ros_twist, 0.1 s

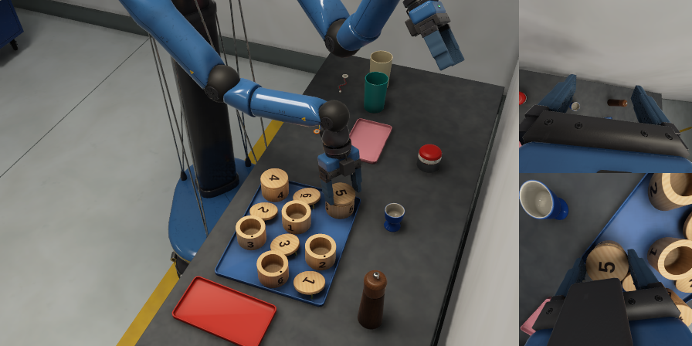R 635 82 73, 25 0 -97, 0 -100 0, 74. L 737 255 471, 75 4 -66, 44 -77 45, 94. Camera 1418 -508 1146, -64 29 -71, 47 88 -6

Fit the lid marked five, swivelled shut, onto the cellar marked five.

right_twist: {linear: {x: 0.005, y: -0.006, z: -0.005}, angular: {x: 0.00, y: 0.00, z: 0.25}}
right_gripper: {position: 0.062}
left_twist: {linear: {x: 0.000, y: 0.000, z: 0.000}, angular: {x: 0.00, y: 0.00, z: 0.00}}
left_gripper: {position: 0.094}
